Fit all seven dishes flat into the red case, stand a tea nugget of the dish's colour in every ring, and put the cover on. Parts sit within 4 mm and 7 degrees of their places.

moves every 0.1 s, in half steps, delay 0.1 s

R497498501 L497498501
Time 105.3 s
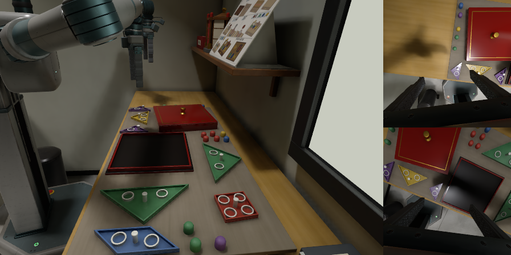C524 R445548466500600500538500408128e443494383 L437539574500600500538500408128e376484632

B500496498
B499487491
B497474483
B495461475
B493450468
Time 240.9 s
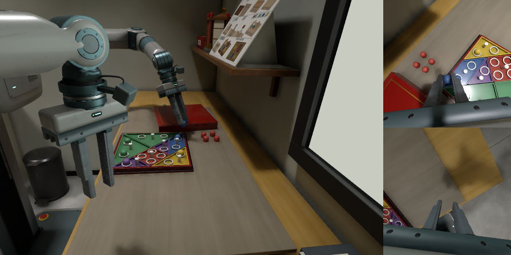C524 R455572335500600500445500417031e394507276 L492588458535590473438500421024e426509551

L466530377498530499500
L474548409498522499500e530534436
Re504504501 L483552446498514499500e519532458
L490544473
hold
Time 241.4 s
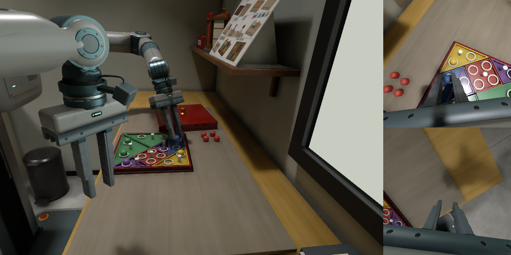C524 R455572335500600500445500417031e394506276 L487595437529590467425500433024e434514536

hold
L497502501500500500500
hold
hold
hold
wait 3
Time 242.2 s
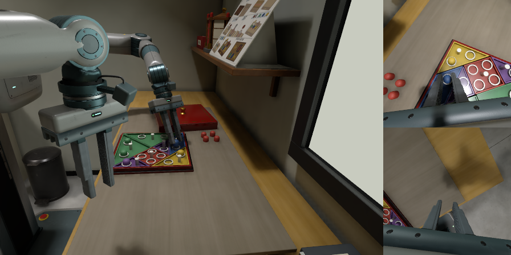C524 R455572335500600500445500417031e394507276 L487598436529590466425500434024e435516535

L499498504
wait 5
L497500501
L497502501
L497504501
L499506502
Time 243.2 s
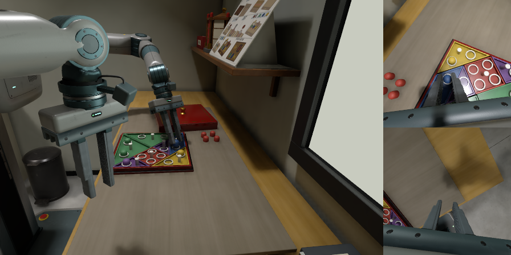C524 R455572335500600500445500417031e394507276 L487598437529590466425500434024e435516535

L499506502
L497506501
L497508501
L497508501
L497510501
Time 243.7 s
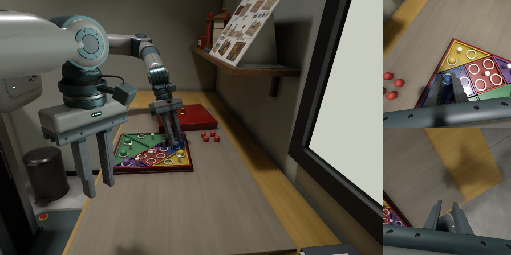C524 R455572335500600500445500417031e394507276 L487600437529590466425500434024e435517535

hold
L497504501
hold
hold
hold
L497498501500500500507
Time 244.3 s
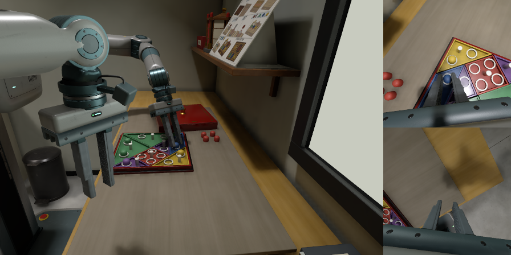C524 R455572335500600500445500417031e394507276 L487601437529590466425500434024e435518535

hold
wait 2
L497490501
L497478501
L503458505500498500500
L511438510500494500500
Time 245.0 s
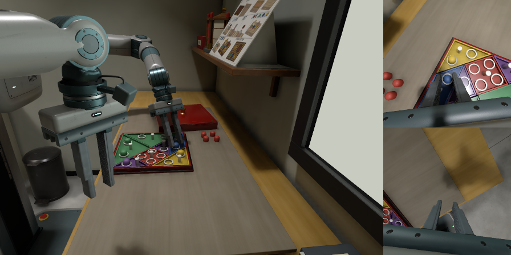C524 R455572335500600500445500417031e394507276 L487600437529590467425500434031e435517535

L531434521502488501505
L556444536501476503500
L585462554501466503500
L610480569501454503500
L627490579502448501500
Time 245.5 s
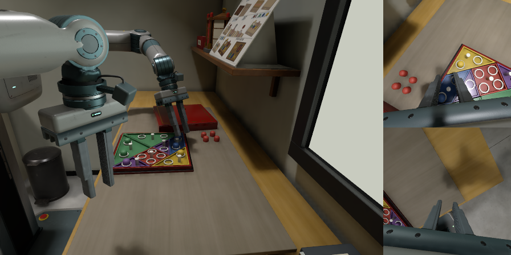C524 R455571335500600500445500417031e394507276 L495590441531590470433499426036e435511535

L634496583501444498500
L631504582501446498500
L620518576499450496500
L600528566499458496500
L574534548500468494500
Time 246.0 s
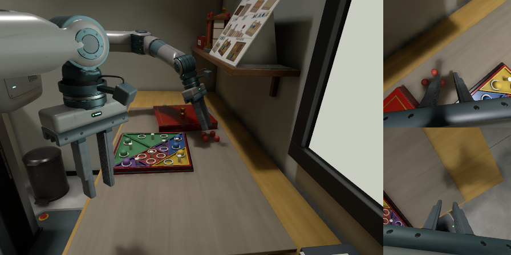C524 R455572335500600500445500417031e394507276 L520590457539591483462499407036e437512530

L546528532501480496500
L522516516
hold
L501500504501498498500
hold
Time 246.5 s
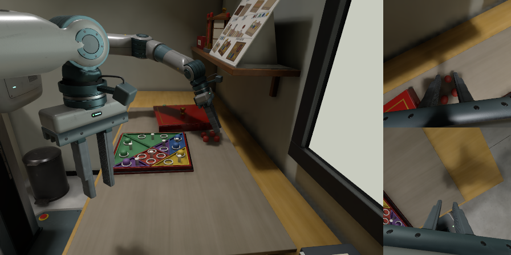C524 R455572335500600500445500417031e394507276 L530595463542590489476500403036e438516525

hold
hold
L500510500
L500520500498498499500
L498534499
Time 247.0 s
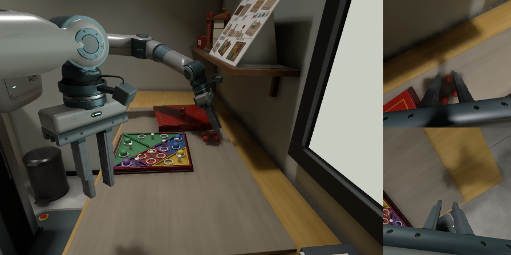C524 R455572335500600500445500417031e394507276 L530596463543590490476500403036e438516525

L498540499
L497538501
L497532501
L497522501
L497512501
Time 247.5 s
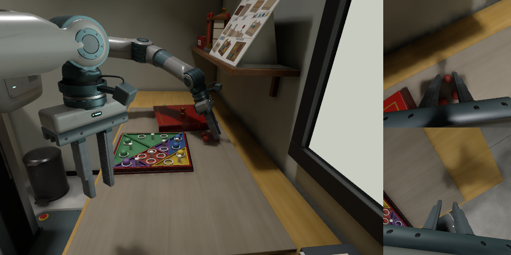C524 R455572335500600500445500417031e394507276 L531603463543590490477500403036e438521524

hold
hold
L497498501500500500486
hold
L497498501
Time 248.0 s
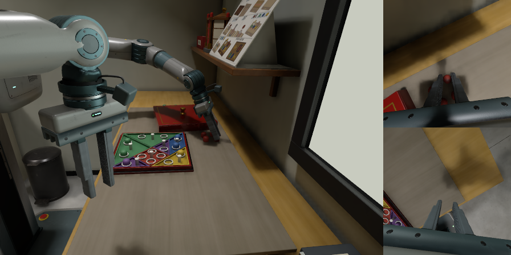C524 R455572335500600500445500417031e394507276 L531604463543590490477500403023e438522524

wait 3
L494484500
L487466496500504500500
L467442485500508500500
Re504500501 L444426473500516500500e495448528
L410426455500524500500
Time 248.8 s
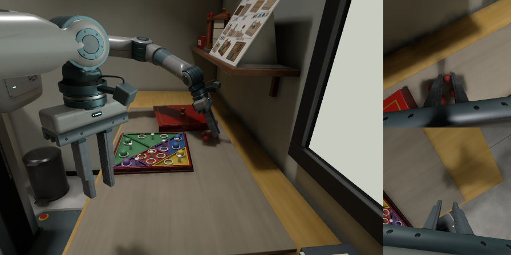C524 R455572335500600500445500417031e394507276 L528599461543590489475500403024e438519525

L383436441500530500500
L363460431500536500500
L352480425499538502500
L349492423499540502500
L347498421499542502500
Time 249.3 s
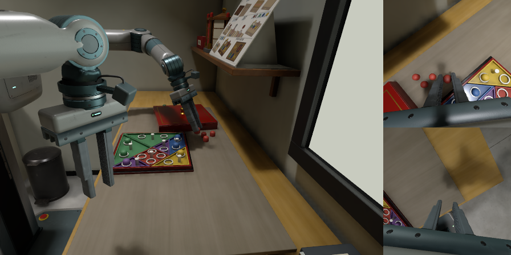C524 R455572335500600500445500417031e394507276 L505589449540589480455500411024e435510533

L345500420499542502500
L347506421499540502500
L356522426499538502500
L372538436499534502500e511522479
L401544450499526502500
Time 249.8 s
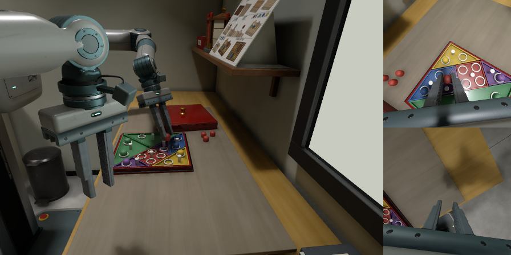C524 R455571335500600500445500417031e394507276 L476591433533590470433500426024e435510534

L429538466500520500500
L458526481
hold
hold
hold
